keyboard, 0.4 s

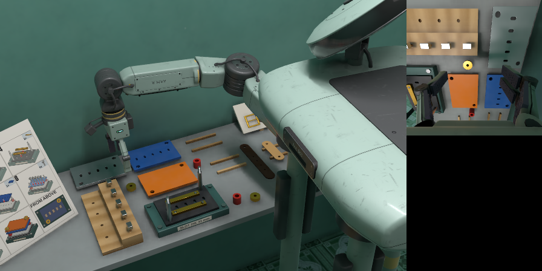R -279 890 1195, 1 100 -1, -41 1 91, 105. Base. Camera 1774, -3 57 82, 100 5 0

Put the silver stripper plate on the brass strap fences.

> a71 f38 w41 z4
